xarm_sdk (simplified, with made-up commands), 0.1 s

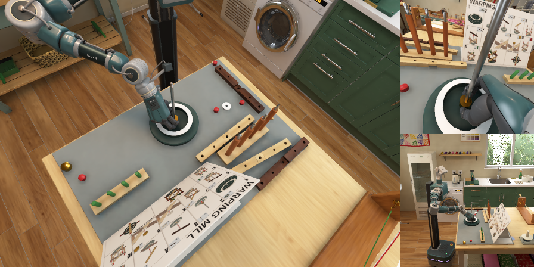R 525 -168 50, 6 42 -91, 99 -14 0, 24, tips 14 27 124, 24 66 126, 6 67 125, -10 42 56, -22 41 51. Base. Camera 882 -275 726, -35 24 -91, 40 91 9
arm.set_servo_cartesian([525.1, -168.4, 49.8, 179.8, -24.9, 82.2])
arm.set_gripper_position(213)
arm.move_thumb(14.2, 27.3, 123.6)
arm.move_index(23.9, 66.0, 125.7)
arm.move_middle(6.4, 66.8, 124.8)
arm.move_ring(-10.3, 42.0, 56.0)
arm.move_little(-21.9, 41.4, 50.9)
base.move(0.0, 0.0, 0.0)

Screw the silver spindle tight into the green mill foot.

arm.set_servo_cartesian([524.1, -167.1, 48.3, 179.8, -25.0, 62.2])
arm.set_gripper_position(86)
arm.move_thumb(18.1, 41.3, 119.6)
arm.move_index(22.1, 55.3, 122.6)
arm.move_middle(6.1, 59.1, 122.2)
arm.move_ring(-10.5, 42.2, 55.8)
arm.move_little(-21.4, 41.5, 50.8)
base.move(-0.1, 0.1, 0.0)
